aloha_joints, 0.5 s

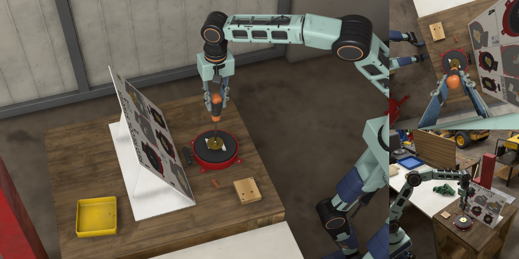R joints 4 36 -31 69 18 79 56, 562 -214 234, 0 0 -100, 100 2 0, 32. Torso joints 394. Base. Camera 886 922 1434, -14 -65 -75, -97 26 -4
[0.070, 0.620, -0.533, 1.209, 0.309, 1.387, 0.972, 0.23, 0.394, 0.000, 0.000, 0.000]

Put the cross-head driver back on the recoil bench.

[0.210, 0.337, -0.457, 1.642, 0.449, 0.937, 0.441, 0.16, 0.394, 0.000, 0.000, 0.000]
